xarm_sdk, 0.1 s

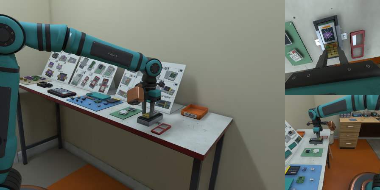R 679 107 50, 1 0 -100, 64 -77 1, 32. Base. Camera 411 -744 392, 26 93 -27, 97 -25 6
arm.set_servo_cartesian([678.6, 107.3, 50.0, 179.5, -0.2, 39.5])
arm.set_gripper_position(246)
base.move(0.0, 0.0, 0.0)

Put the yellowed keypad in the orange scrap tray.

arm.set_servo_cartesian([678.1, 107.6, 50.3, 179.6, -0.1, 39.1])
arm.set_gripper_position(200)
base.move(0.1, 0.2, 0.0)
